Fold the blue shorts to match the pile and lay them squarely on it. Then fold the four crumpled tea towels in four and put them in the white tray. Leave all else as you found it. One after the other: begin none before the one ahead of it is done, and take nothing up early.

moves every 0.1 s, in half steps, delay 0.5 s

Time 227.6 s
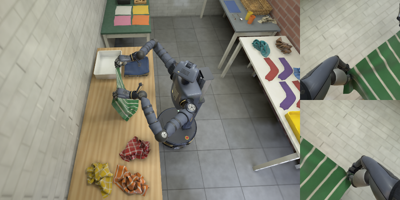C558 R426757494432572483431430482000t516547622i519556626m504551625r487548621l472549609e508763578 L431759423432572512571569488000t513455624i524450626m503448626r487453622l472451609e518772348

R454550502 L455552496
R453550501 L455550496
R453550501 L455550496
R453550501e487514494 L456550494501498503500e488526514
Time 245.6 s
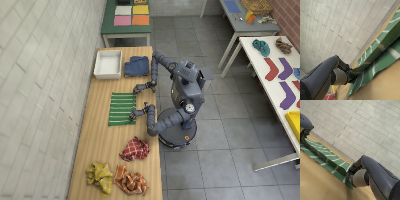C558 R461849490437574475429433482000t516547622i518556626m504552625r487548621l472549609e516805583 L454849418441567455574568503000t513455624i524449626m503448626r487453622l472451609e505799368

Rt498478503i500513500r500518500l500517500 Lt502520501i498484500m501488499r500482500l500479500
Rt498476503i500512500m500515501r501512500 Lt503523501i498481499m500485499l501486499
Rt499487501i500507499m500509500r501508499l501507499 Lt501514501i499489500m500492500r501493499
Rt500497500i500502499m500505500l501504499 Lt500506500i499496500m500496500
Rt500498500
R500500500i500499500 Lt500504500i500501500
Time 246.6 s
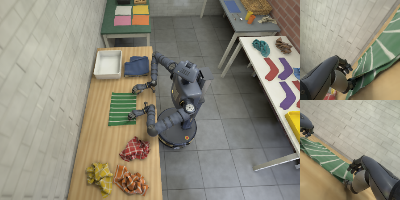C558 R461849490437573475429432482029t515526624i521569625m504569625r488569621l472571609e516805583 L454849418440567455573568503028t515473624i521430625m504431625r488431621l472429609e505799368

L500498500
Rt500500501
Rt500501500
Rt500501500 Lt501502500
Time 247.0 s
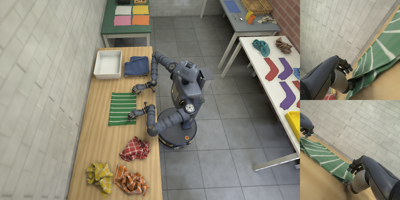C558 R461848490437574475429433482030t515524624i521569625m504569625r487570621l472571609e516805583 L454848419441567455574568503030t515475624i521431625m504431625r488431621l472429609e505798368

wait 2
R503496499503500495500t500494500i500507500m500506500r500506500l500506500 L511498501502502496500t500509500i500494500m500494500r500493500l500493500
R503494499506500487500 L521496502504504493500
R503488499512500481500 L533494501505504489500t500510500
R502484501514500476500e488470501 L539492502507504486500e506488483
R499478502515500474500t500499500e485464499 L535488502507506486500
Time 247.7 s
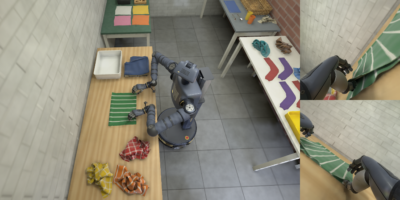C558 R461848490437574475429432482029t515525624i521569625m504569625r487570621l472571609e516805583 L454848418441567455574568503031t515477624i521431625m504431625r488431621l472429609e505798368

R498476504515498474500t500496500i500503500m500504500r500504500l500504500 L524484501507506486500t501508500i500496500m500496500r500496500l500496500
R496474504514492476500t500489500i500510500m500510500r500511500l500510500 L513478500513502482500t501510500i500490500m500490500r500490500l501493500
R490468506512486477500 L504472497519500480500t500506500
R484462510511482479500 L498462495521498481500t500501500
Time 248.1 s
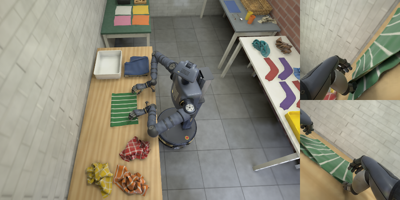C558 R461847490447583481421444477041t515519624i521575625m504575625r487575621l472577609e515801583 L460847419445573460579562503044t515484624i521425625m504425625r488424621l472422609e506797365

R478456513510480480500r500502500l500502500 L498454495521498479500l500498500
R472452515508480479500m500501500 L498450495521498479500l500498500
R468450515507482481500 L498446495520498483500l500498500e520462470
R466450514508482484500 L499446493517498484500l500498500
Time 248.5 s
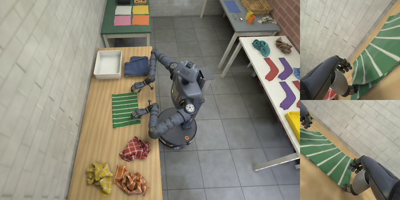C558 R461841491464592488414462467058t515511624i521583625m504583625r487584621l472586609e514793584 L464843419453583468586551507062t516494624i521417626m504417625r488416621l473416609e509793359

R465452516507484486500 L497444492516498486500
R465452516507486486500 L497446492516500486500
R466454514506486487500 L497448492515500487500
R472462511505488489500 L497458492512498490500
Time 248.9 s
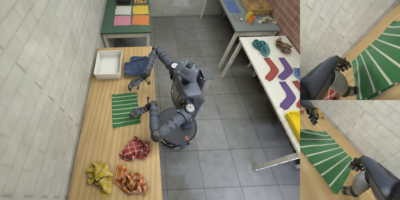C558 R455831494479597490415477453062t515508624i521585625m504585625r487586621l472588609e516785586 L464833419466592481592537515062t516492624i521415625m504415625r488414621l473413609e514787352

R480474508504492493500 L500470496508498493500
R489486504 L499484497504500496500
R497496501 L500494500
hold
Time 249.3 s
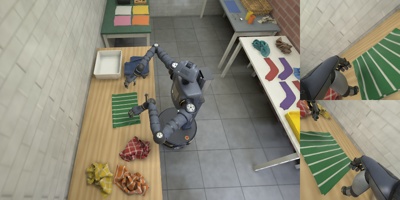C558 R448821498490599493419488443063t515508624i521585625m504585625r487586621l472588609e514781585 L464822417476597492595525519062t516492624i521415625m504415625r488414621l473412609e518781347

hold
L500500500
hold
B500500503
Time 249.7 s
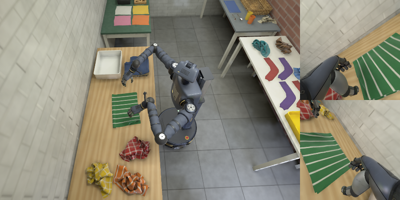C558 R446818499493600495421491440063t515508624i521585625m504585625r487586621l472588609e512780583 L464818417480598496596520521062t516492624i521415625m504415625r488414621l473412609e520779346

B500500508
B499500515
B499500521
R501498498 B498500526
L501500498 B498500532
B498500538
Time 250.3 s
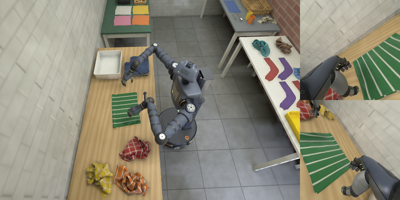C558 R445818498493600495421491439063t515508624i521585625m504585625r487586621l472588609e511780583 L464818416480598496595521521062t516492624i521415625m504415625r488414621l473412609e521779345

B498500543
R499500497 L501500498 B497500547
B497500552
B497500558
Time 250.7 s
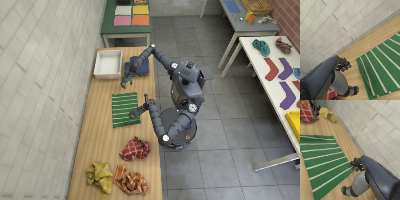C558 R444818489493600494425491434063t515508624i521585625m504585625r487586621l472588609e503780577 L468818409480598495594521527062t516492624i521415625m504415625r488414621l473412609e530779341

L501500498 B497500562
R501500498 L501500498 B496500566
B496500569
B496500573
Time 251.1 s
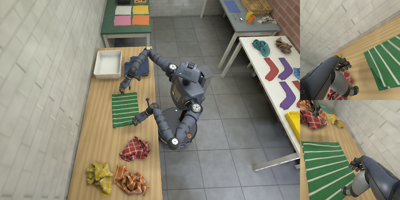C558 R443818470494600493434491425063t515508624i521585625m504585625r487586621l472588609e488780564 L477818394481598492590521539062t516492624i521415625m504415625r488414621l473412609e549779334

B496500576
L501500498 B496500579
B495500582
L502500501500498500500 B495500584
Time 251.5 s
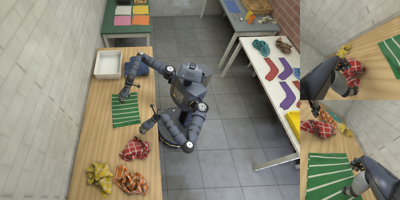C558 R445818444496600492450491414063t515508624i521585625m504585625r487586621l472588609e472780544 L494818375483598489581520556062t516492624i521415625m504415625r488414621l473412609e576779330

R503498499500498500500 B495500585
B495500586
R500500500 B495500588
B495500589
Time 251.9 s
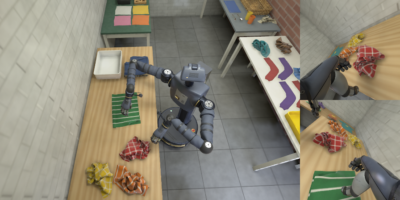C558 R457818409498600492474491404063t515508624i521585625m504585625r487586621l472588609e458780516 L521818355486598485564521574062t516492624i521415625m504415625r488414621l473412609e609779332

B495500588
B495500587
B495500586
B495500586
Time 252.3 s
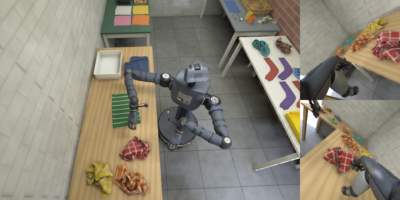C558 R474818382500600491496491400063t515508624i521585625m504585625r487586621l472588609e450780483 L548818344490598482545520587062t516492624i521415625m504415625r488414621l473412609e643780343

B495500584
B496500582
B496500579
B496500576
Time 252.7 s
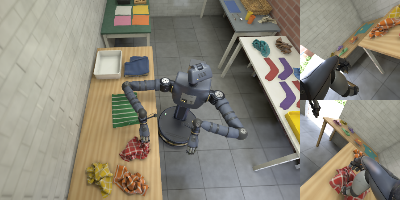C558 R500818357502600492522491403063t515508624i521585625m504585625r487586621l472588609e452780448 L582818339495598480521520596062t516492624i521415625m504415625r488414621l473412609e673780363

B495500573
B496500569
B496500565
B496500561
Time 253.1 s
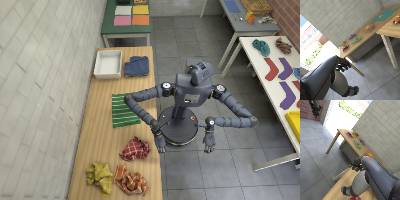C558 R531818340504600492545491411063t515508624i521585625m504585625r487586621l472588609e461780416 L614818343500598479497521598062t516492624i521415625m504415625r488414621l473412609e697780387

R498500499 B496500556
B497500552
R497500501500502500500 L498498499 B498500546
B498500541
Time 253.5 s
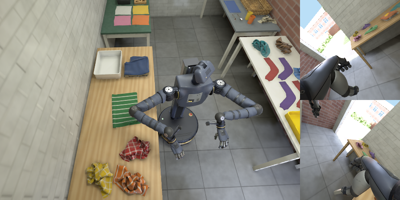C558 R559818331505600493563491423063t515508624i521585625m504585625r487586621l472588609e475780392 L641818352505598480476521595062t516492624i521415625m504415625r488414621l473412609e711780413

B498500535
B498500530
B498500525
B498500519
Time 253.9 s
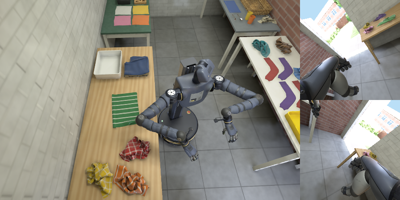C558 R585818329506600494576491435063t515508624i521585625m504585625r487586621l472588609e488780376 L661818365508598481459521589062t516492624i521415625m504415625r488414621l473412609e719779433

R498500499 L498500499 B499500513
L498500499500502500500 B500500506
R498500499 B497500501
B488500499
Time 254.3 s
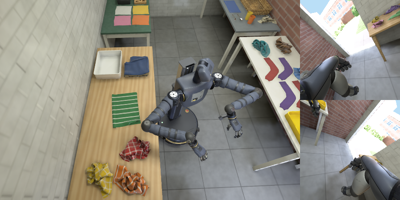C558 R597818330507600495581492442063t515508624i521585625m504585625r487586621l472588609e497780368 L669818371510598482452521585062t516492624i521415625m504415625r488414621l473412609e722779446

B476500500
B464500501
B453500502
R497496505 B444500502
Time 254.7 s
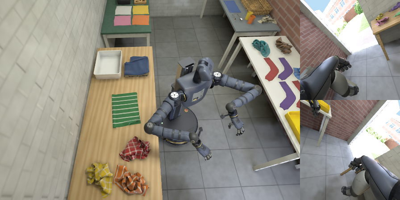C558 R601818330507600495583492444063t515508624i521585625m504585625r487586621l472588609e500780366 L672818374510598482450520584062t516492624i521415625m504415625r488414621l473412609e722779450

B439500501
B436500500
B435500500
B437500500
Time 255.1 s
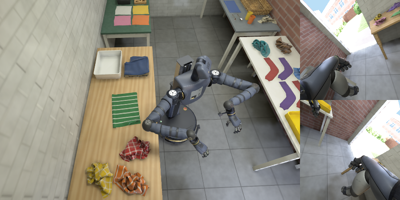C558 R595818340507600495582492444063t515508624i521585625m504585625r487586621l472588609e492780379 L666818384510598482450520584062t516492624i521415625m504415625r488414621l473412609e715780462

L500500500 B442500500
B450500500
B460500500
B471500500
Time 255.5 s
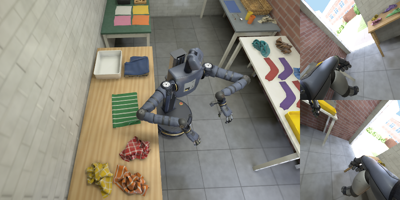C558 R582818364507600495582492444063t515508624i521585625m504585625r487586621l472588609e479780403 L654818407510598482450521584062t516492624i521415625m504415625r488414621l473412609e702780486

B483500500
B494500498
B500500492
B500500482
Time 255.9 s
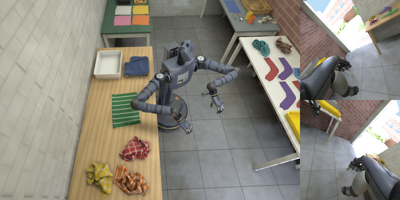C558 R570817385507600495582491444063t515508624i521585625m504585625r487586621l472588609e468780422 L642817428510598482450521584062t516492624i521415625m504415625r488414621l473412609e691780505

B498500473
R495498502 L495498502 B497500465
B496500458
B496500451
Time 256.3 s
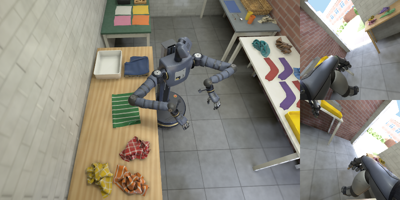C558 R567817390507600495582491444063t515508624i521585625m504585625r487586621l472588609e466780426 L639817434510598482450521584062t516492624i521415625m504415625r488414621l473412609e689780508

B495500445
R497500501 L498500499 B495500438
L497498501 B494500432
B494500427
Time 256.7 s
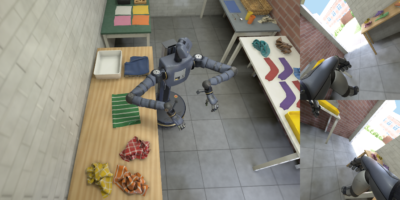C558 R552817391506600494576491436063t515508624i521585625m504585625r487586621l472588609e455780437 L628818427508598481459521589062t516492624i521415625m504415625r488414621l473412609e685780496

B493500424
B493500421
B493500418
B493500416
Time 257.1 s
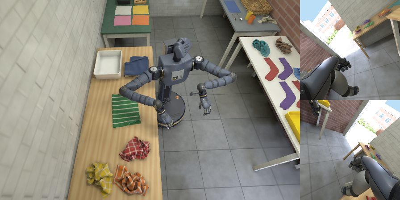C558 R525818396505600493564492423063t515508624i521585625m504585625r487586621l472588609e439780459 L607818417505598480476520595062t516492624i521415625m504415625r488414621l473412609e676780476

R499500502 B493500416
B493500417
B493500418
B493500420
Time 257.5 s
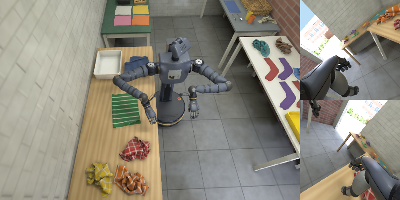C558 R493818410504600492544492411063t515508624i521585625m504585625r487586621l472588609e423780491 L577818412500598480498520598062t516492624i521415625m504415625r488414621l473412609e658780453

B493500424
B493500428
B494500433
B495500438
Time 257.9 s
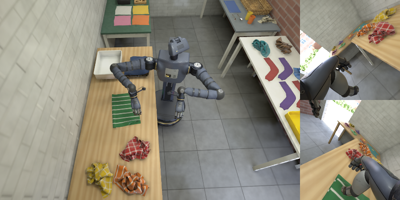C558 R464818433502600492521491403063t515508624i521585625m504585625r487586621l472588609e416780529 L546818414495598480522520595062t516492624i521415625m504415625r488414621l473412609e634780433

R501500498 B495500445
B495500453
R503498499 B496500461
R503498499 B497500469
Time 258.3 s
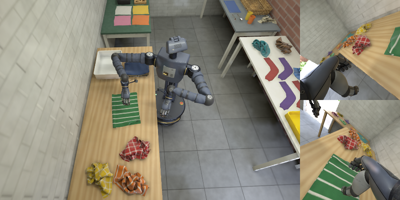C558 R443818458500600491499491400063t515508624i521585625m504585625r487586621l472588609e417780562 L519818422491598482542521588062t516492624i521415625m504415625r488414621l473412609e609780422

B498500477
R502500496 L501500498 B499500486
R502500496 L504500497e501490503 B500500494
Le504492500
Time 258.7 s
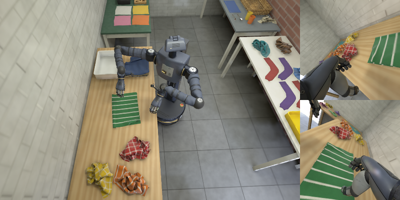C558 R433818477499600491485491402063t515508624i521585625m504585625r487586621l472588609e422780584 L503818431488598483555521581062t516492624i521415625m504415625r488414621l473412609e592780417

L503500499500500500500
hold
hold
hold
